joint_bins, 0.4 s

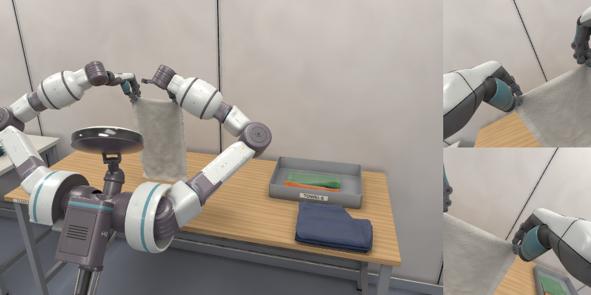R joints 148 34 -61 112 61 -102 71, 708 -43 1294, 41 9 -91, 91 -7 41, 0, tips 22 51 150, 30 70 154, 6 70 153. L joints -9 123 90 113 80 -72 59, 709 180 1296, 40 -16 -90, -91 7 -41, 0, tips 24 -50 153, 31 -70 155, 6 -65 153. Torso joints 252. Base. Camera -904 -743 1799, 88 27 -40, 28 -96 -2

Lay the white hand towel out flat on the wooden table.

128 127 128 129 128 127 130 0 128 128 128 128 128 128 128 128 128 128 126 128 129 128 128 127 0 128 128 128 128 128 128 128 128 128 128 128 128 128
